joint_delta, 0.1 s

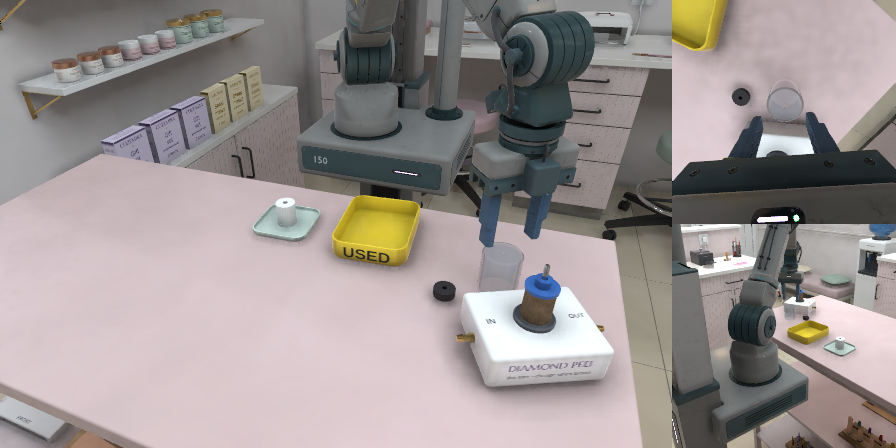R joints -27 36 19 90 -13 56 13, 487 358 103, 0 0 -100, -61 80 0, 54. Torso joints 515. Base. Camera 1031 366 445, -76 -36 -54, -40 92 -4

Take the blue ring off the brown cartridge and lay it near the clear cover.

R497526501386503588479484 B500500500
